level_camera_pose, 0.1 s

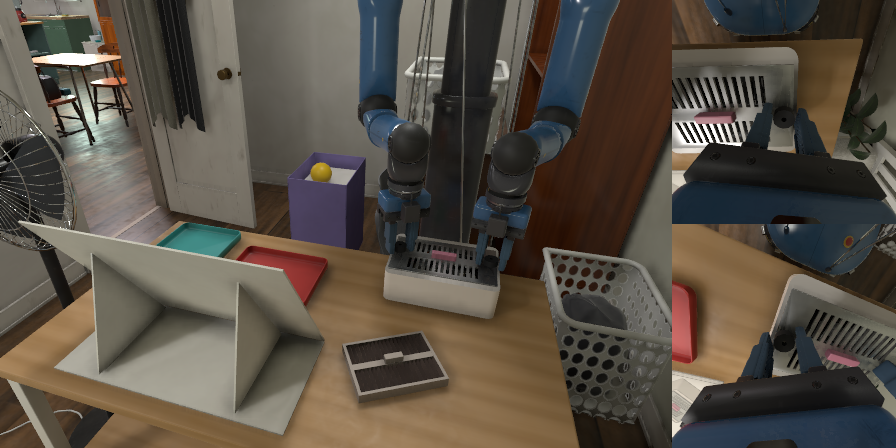R 136 473 747, 0 100 0, 97 0 23, 34. L 312 474 693, 0 100 0, 87 0 -49, 33. Base. Camera 562, 0 49 87, 100 0 0
R534618437500600500597500523034 L578618423500600500587500451033 B500500500

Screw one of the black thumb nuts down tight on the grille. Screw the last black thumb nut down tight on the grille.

R534618437500600500577500564034 L578618423500600500600500496033
